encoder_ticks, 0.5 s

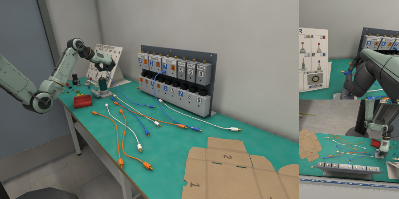R joints -49 22 112 -14 -87 53, 524 471 908, 7 48 -87, 100 -2 7, 1, tips 22 41 128, 24 68 131, 8 54 76, -14 51 67. Torso joints 528. Base. Camera 547 -690 1194, 19 89 -41, 97 -23 -5
1495,2301,3321,1884,1060,2655,1,22,41,128,24,68,131,8,54,76,-14,51,67,528,0,0,2048

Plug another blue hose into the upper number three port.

1456,2341,3298,1660,973,2820,0,23,49,125,25,61,127,8,54,76,-14,52,67,528,0,0,2048
